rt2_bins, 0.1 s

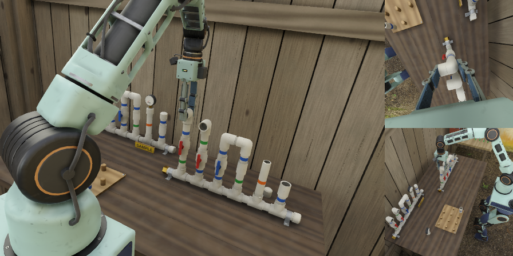R 574 44 286, 1 -3 -100, 100 1 1, 50. Base. Camera -177 -302 564, 85 36 -37, 43 -89 12

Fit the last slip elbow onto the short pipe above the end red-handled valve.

0 128 129 123 128 128 128 185 128 128 128
